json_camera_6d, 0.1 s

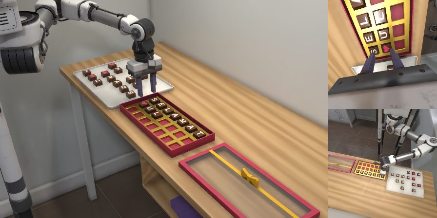R -60 -64 1400, 5 87 49, -84 30 -44, 42. Base. Camera 706, -4 -87 -50
{"arm": {"position": [-0.060, -0.064, 1.400], "rotation": [0.533, 0.394, -0.749, -0.845, 0.298, -0.445], "gripper": 0.042}, "base": [0.000, 0.000, 0.000]}

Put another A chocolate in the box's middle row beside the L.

{"arm": {"position": [-0.089, -0.095, 1.455], "rotation": [0.541, 0.392, -0.744, -0.840, 0.309, -0.447], "gripper": 0.042}, "base": [0.000, 0.000, 0.000]}
